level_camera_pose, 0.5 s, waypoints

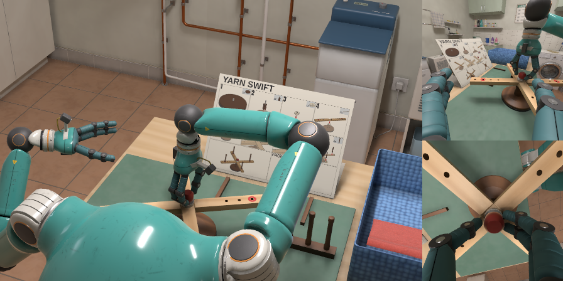R -37 1077 1307, -1 100 -1, -58 -1 -82, 33, tips 0 -25 145, 12 24 146, -12 24 146. L -251 994 1423, 99 7 9, 9 0 -100, 126, tips 0 75 145, 12 -74 147, -12 -74 147. Base. Camera 1225, 1 57 82, 100 -2 0
R491769577499600499442499418033t500500500i500500500m500500500 L437748606599507509509500400126t500500500i500500500m500500500 B500500500

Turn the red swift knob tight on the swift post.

R490769577500600500547500412033m500501500 L437749606
